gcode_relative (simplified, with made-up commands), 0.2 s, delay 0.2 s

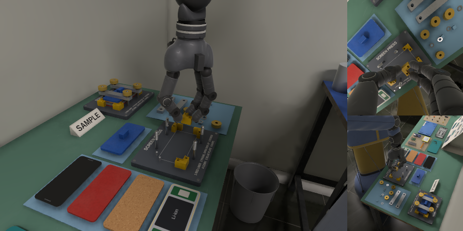R 509 76 894, 0 -1 -100, -7 -100 1, 18, tips 0 -20 176, 15 19 178, -15 21 178. Camera 114 342 1157, 75 -44 -50, -49 -87 4

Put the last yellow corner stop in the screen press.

G91 G1 X-10.2 Y31.2 Z-12.8 A0.1 B0.1 C-0.4 S3.4
